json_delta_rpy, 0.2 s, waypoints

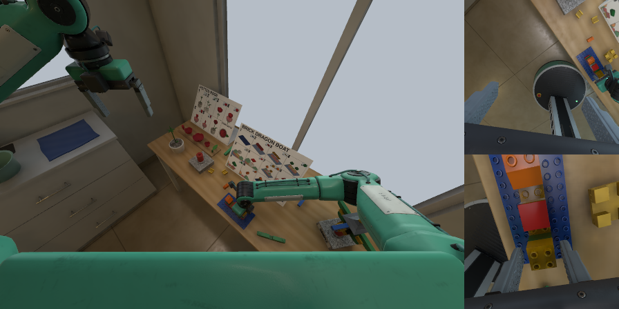R 400 -53 66, 0 -1 -100, 74 -68 0, 48. L 490 287 578, 0 0 -100, 0 -100 0, 110. Base. Camera 132 1 826, 64 0 -77, 0 -100 0

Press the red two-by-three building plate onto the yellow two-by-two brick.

{"right": {"position": {"x": 0.4, "y": 0.0, "z": -0.1}}, "left": {"position": {"x": 0.2, "y": 0.0, "z": -0.2}}, "base": {"forward": 0.0, "left": 0.1, "turn_left": 0.0}}
